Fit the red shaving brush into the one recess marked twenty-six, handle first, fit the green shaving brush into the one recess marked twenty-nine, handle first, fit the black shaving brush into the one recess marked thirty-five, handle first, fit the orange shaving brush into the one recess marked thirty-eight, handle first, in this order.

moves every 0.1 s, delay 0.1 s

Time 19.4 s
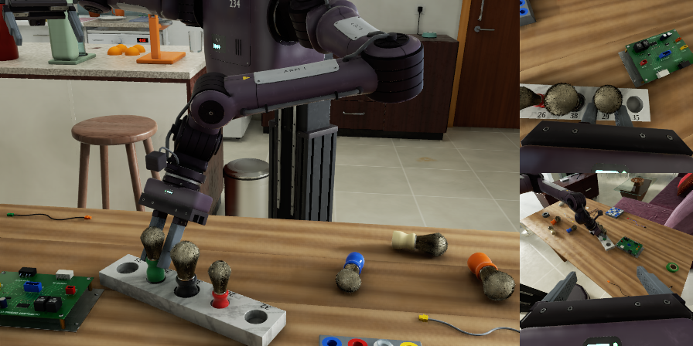C521 R393534521545562435419498442110e385516634 L458611433470584454416500554026e553535457

L501505501
L501505501
L500505501
L500505501
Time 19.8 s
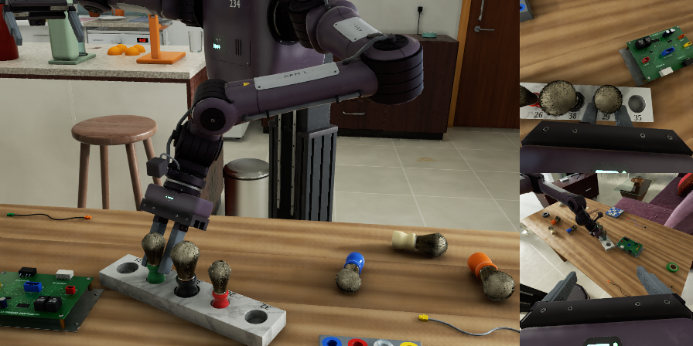C521 R393534521545562435419498442110e385516634 L458614433470584454416500554026e552536457

L501503501
hold
hold
L500500500500500500515
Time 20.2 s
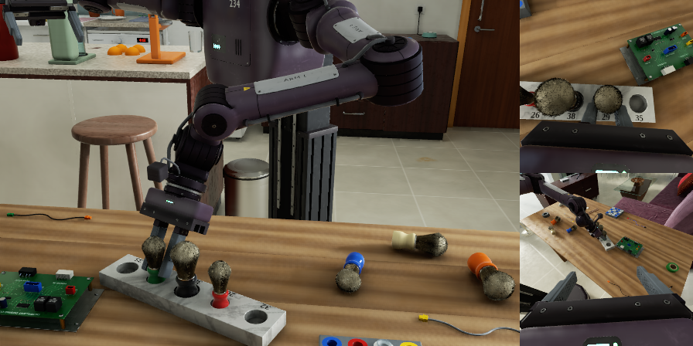C521 R393534521545562435419498442110e385516634 L458615433470584454416500554026e552536458

hold
hold
L501500501
hold
hold
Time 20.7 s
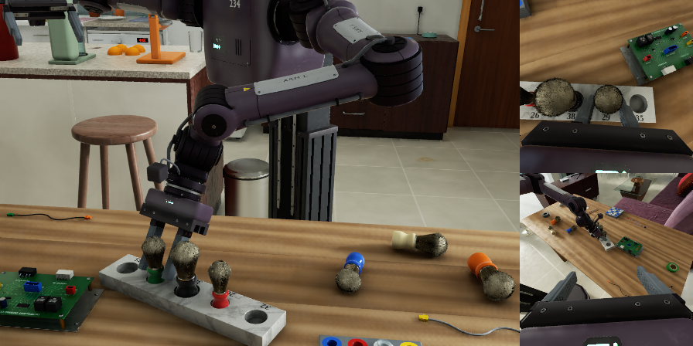C521 R393534521545562436419498442110e385516634 L458616433470584454416499554041e552536458

hold
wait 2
L505495508
L511490516
L518484522
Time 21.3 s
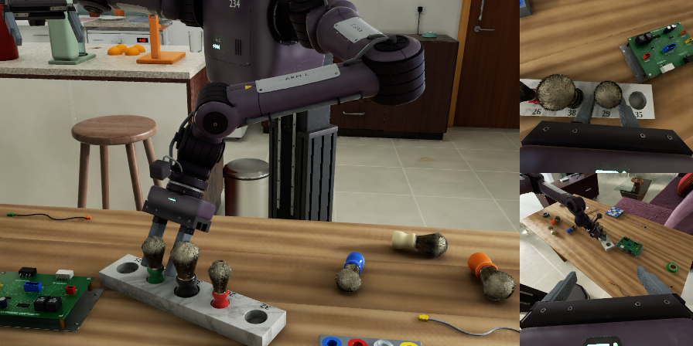C521 R393534521545562435419498442110e385516634 L460614436470584454416499554041e554535458

L524481524500499500511
L531484512500498500500
L535489496500497499500
L531493487500497499500
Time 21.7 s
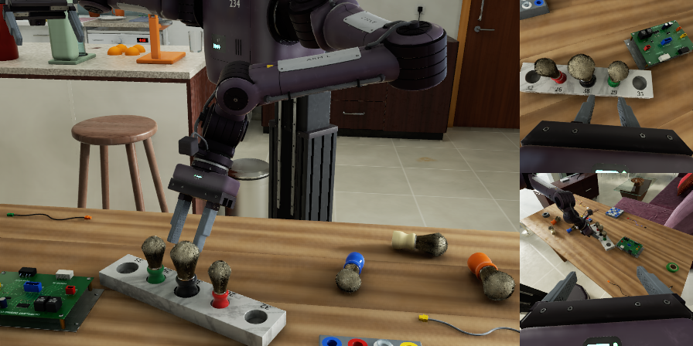C521 R393534521545562435419498442110e385516634 L472607441471584453415500552044e565529462

L523496486500497500500
L513499492
hold
hold
